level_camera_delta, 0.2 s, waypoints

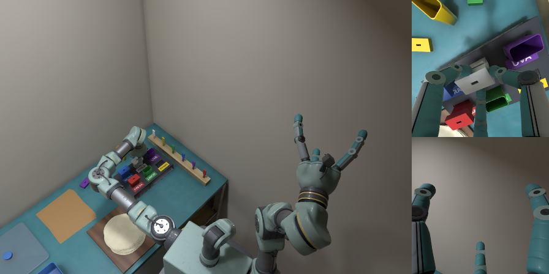R 322 552 483, 32 -18 93, 87 44 -22, 142, tips 0 -82 147, 71 41 147, -71 41 147. L -274 1414 1020, -8 99 14, 66 -5 75, 34, tips 0 23 145, 21 -12 146, -24 -13 146. Base. Camera 1533, 5 76 64, 100 -7 0

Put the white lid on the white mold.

R500500499i500500500m500500500 L499504507500500500486t500489496i482506492m519506492 B500500499
